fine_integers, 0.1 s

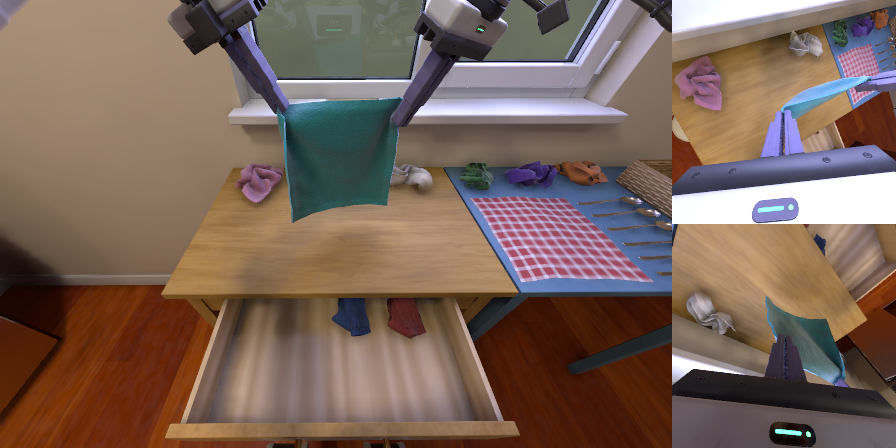R 593 -123 1125, 20 36 -91, -56 81 20, 3. L 609 104 1144, 19 -41 -89, -27 -89 36, 4. Base. Head 0 45. Camera 152 0 1289, 71 0 -71, 0 -100 0
59316,-12260,112479,-7858,26965,4246,274,60876,10427,114413,27005,-3181,3337,392,0,0,0,-8,7855

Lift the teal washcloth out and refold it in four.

59332,-12645,113140,-7768,27316,4192,27,60899,10446,113925,26915,-2975,3074,0,-12,0,-1,-8,7858
